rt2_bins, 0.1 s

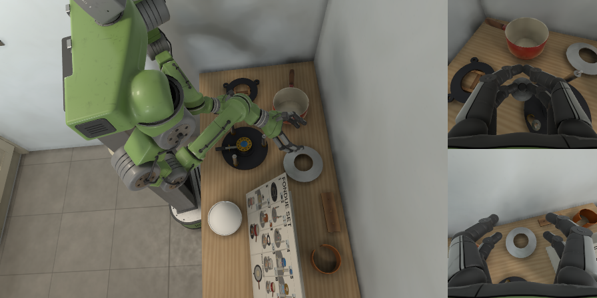R 461 -197 1058, 73 -36 -58, -43 -90 0, 78, tips 18 -47 146, 18 47 147, -18 46 147, -18 -47 147. L 327 55 914, 77 7 -63, 8 -100 0, 0, tips 18 7 146, 18 -6 146, -18 -14 146, -18 15 146. Base. Camera 207 -603 2040, -1 40 -91, 96 -24 -11

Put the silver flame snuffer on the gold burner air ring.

0 128 128 128 128 128 128 96 128 128 128 128 128 128 128 128 128 128 128 128 126 111 127 129 128 105 255 128 128 128 128 128 128 128 128 128 128 128 128 128 128 128
